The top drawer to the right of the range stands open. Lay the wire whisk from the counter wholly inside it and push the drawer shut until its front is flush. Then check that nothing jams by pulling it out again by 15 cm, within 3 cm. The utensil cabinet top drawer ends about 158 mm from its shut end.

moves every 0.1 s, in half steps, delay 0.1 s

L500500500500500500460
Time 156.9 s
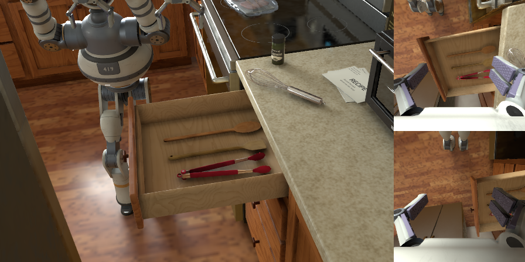C536 R398639608500600500600500495120e343611632 L475639589500600500600500495120e431611631

L506502497498498500460
L517506492496496498460
L536516484494490495500
L559524475491482493460
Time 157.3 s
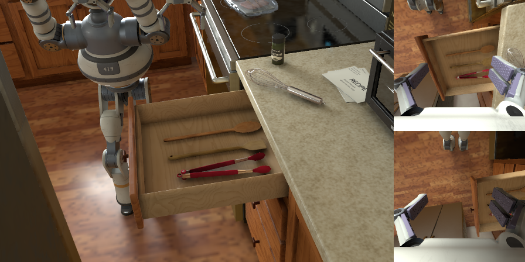C536 R398639608500600500600500495120e343611632 L477640588501600498600499497111e432610631

L581532465485476488460
L595536459481472486461
L602542455480472486500e534516468
L604542454480470486500
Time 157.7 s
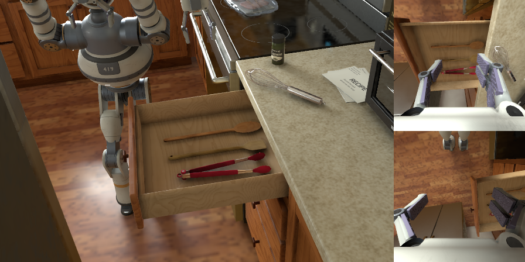C536 R398639608500600500600500495120e343611632 L493646581508599490599493513061e437612627

L606542454480470484500
L606540452480470484500
L604540454480470484500
L604540454480470484500
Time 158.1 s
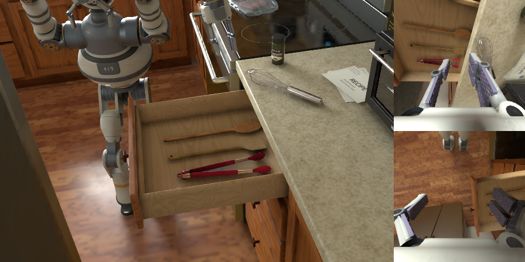C536 R398639608500600500600500495120e343611632 L512654572520596481594487532040e446616621

L606540454480470484500e546538465
L606540454480468484500
L606540454480468484500
L606540454478470483500
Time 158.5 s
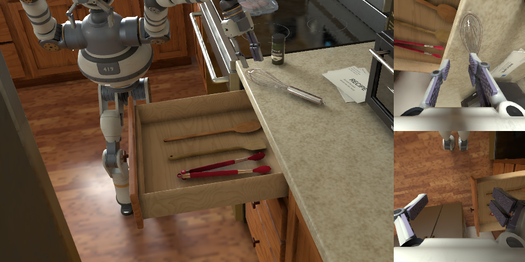C536 R398640608500600500600500495120e343611632 L532662564533591476584484552040e456622614

L602538455480472484500
L593534460481474486500
L572526468485480488500
L551520478487486490500
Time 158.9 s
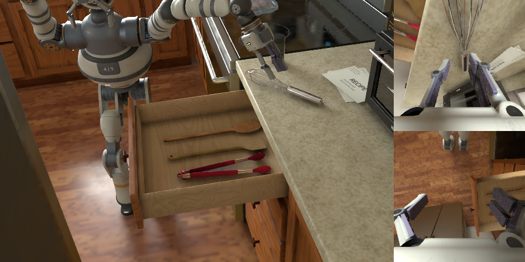C536 R399639608500600500600500495120e343611632 L548668557544586473573483567040e468632610

L528510485493492493500
hold
hold
L502500500498500500500
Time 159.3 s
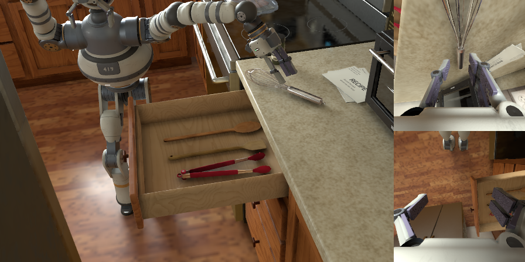C536 R398639608500600500600500495120e343611632 L555671554550582472567484572040e473636609

hold
L500500500
L500502498
L504508496
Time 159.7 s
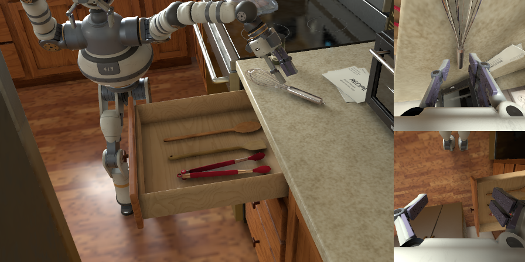C536 R398639608500600500600500495120e343611632 L556671554550582471567485572040e473636609

L513520495
L521536492
L527546489
L527546489
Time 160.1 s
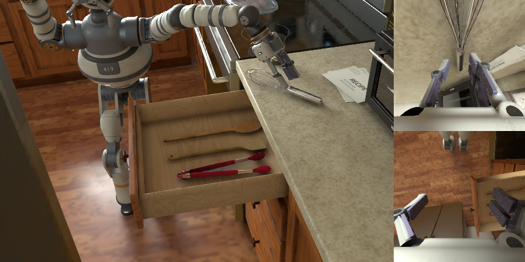C536 R398639608500600500600500495120e343611632 L558676553550582472567485572040e475638609

L523536489
L517526490
L513518493
L506510497
